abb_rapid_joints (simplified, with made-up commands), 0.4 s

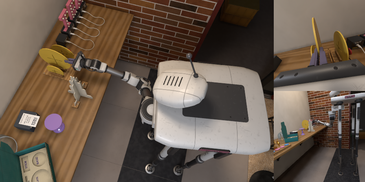R joints 86 54 -66 98 -138 37 12, 843 -385 1000, 96 -18 -20, -19 -98 -1, 5. Torso joints 634. Base. Camera 339 424 2317, 0 -43 -90, -99 -9 5
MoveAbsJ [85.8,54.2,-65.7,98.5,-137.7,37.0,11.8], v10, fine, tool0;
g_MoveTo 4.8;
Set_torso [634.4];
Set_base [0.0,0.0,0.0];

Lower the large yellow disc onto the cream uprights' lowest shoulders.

MoveAbsJ [86.0,60.7,-60.8,103.3,-134.9,44.6,16.4], v300, fine, tool0;
g_MoveTo 0.0;
Set_torso [635.5];
